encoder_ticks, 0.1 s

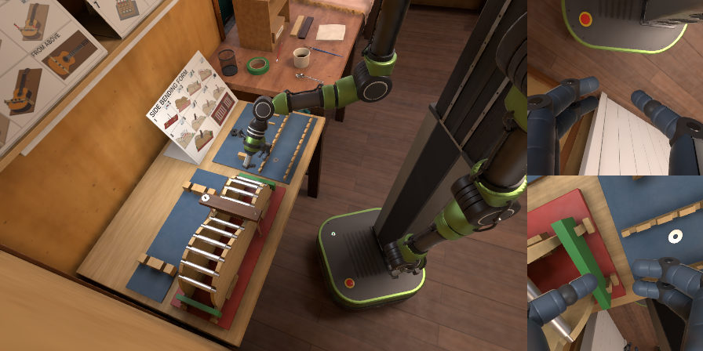R joints 8 -4 90 34 -61 120, 478 -218 917, 1 0 -100, -74 -67 -1, 32, tips 0 -25 129, 12 24 130, -12 24 131. L joints -3 -17 40 2 -63 1, 34 220 661, 0 0 -100, -100 0 0, 34, tips 0 26 146, 12 -25 147, -12 -25 147. Torso joints 841. Base. Camera 483 480 1846, -1 -56 -83, -98 17 -10
2134,1998,3068,2438,1351,3411,32,0,-25,129,12,24,130,-12,24,131,2017,1854,2504,2069,1330,2063,34,0,26,146,12,-25,147,-12,-25,147,841,0,0,2048

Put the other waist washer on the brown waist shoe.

2226,1953,3034,2489,1361,3275,32,0,-25,129,12,24,130,-12,24,131,2017,1854,2504,2069,1330,2063,34,0,26,146,12,-25,147,-12,-25,147,841,0,0,2048
